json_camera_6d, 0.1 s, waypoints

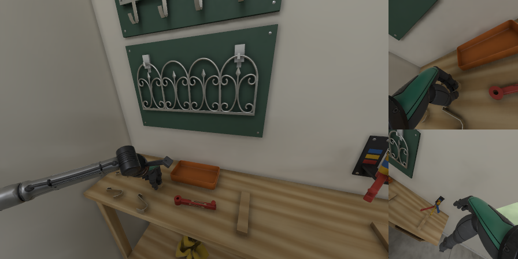R 434 -154 34, 7 91 41, 34 -41 84, 96, tips 15 -12 123, 21 106 124, 4 106 125, -13 107 122, -28 104 102. L -147 217 569, 8 91 41, -1 41 -91, 0, tips 15 -40 124, 23 -55 125, 7 -53 125, -10 -41 57, -21 -40 52. Base. Head 21 14. Camera 467, -7 -91 -41
{"right": {"position": [0.434, -0.154, 0.034], "rotation": [-0.936, -0.084, 0.341, 0.344, -0.410, 0.845], "gripper": 0.096, "thumb": [0.015, -0.012, 0.123], "index": [0.021, 0.106, 0.124], "middle": [0.004, 0.106, 0.125], "ring": [-0.013, 0.107, 0.122], "little": [-0.028, 0.104, 0.102]}, "left": {"position": [-0.147, 0.217, 0.569], "rotation": [0.997, -0.064, -0.043, -0.013, 0.408, -0.913], "gripper": 0.000, "thumb": [0.015, -0.040, 0.124], "index": [0.023, -0.055, 0.125], "middle": [0.007, -0.053, 0.125], "ring": [-0.010, -0.041, 0.057], "little": [-0.021, -0.040, 0.052]}, "base": [0.000, 0.000, 0.000], "head": [0.358, 0.243]}

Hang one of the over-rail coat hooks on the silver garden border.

{"right": {"position": [0.434, -0.155, 0.034], "rotation": [-0.936, -0.084, 0.341, 0.344, -0.410, 0.845], "gripper": 0.096, "thumb": [0.015, -0.012, 0.123], "index": [0.021, 0.106, 0.124], "middle": [0.004, 0.106, 0.125], "ring": [-0.013, 0.107, 0.122], "little": [-0.028, 0.104, 0.102]}, "left": {"position": [-0.147, 0.218, 0.569], "rotation": [0.997, -0.062, -0.041, -0.013, 0.405, -0.914], "gripper": 0.000, "thumb": [0.016, -0.050, 0.120], "index": [0.023, -0.050, 0.123], "middle": [0.006, -0.047, 0.122], "ring": [-0.011, -0.042, 0.056], "little": [-0.021, -0.040, 0.052]}, "base": [0.000, 0.000, 0.000], "head": [0.358, 0.227]}
